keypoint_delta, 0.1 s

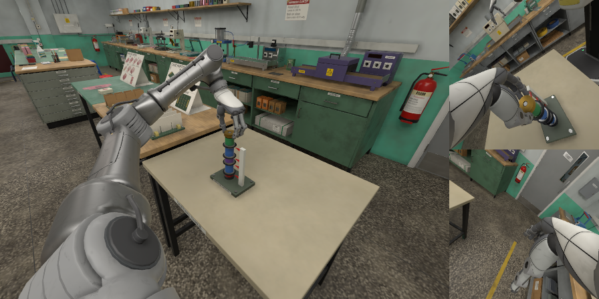R 598 204 20, 0 100 0, 75 0 66, 104, tips 9 -10 133, 25 112 135, 7 113 135, -11 113 131. L 19 331 647, 2 100 0, -75 2 66, 38, tips 14 -22 134, 26 -76 135, 7 -76 135, -11 -46 61. Base. Head 49 32. Camera 1311, 0 53 85, 100 0 0

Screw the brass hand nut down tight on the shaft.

R499499499500501500500501500 L500499499490500479504501523t500499500i500498500m500498500r500500500 B500500500 E499500
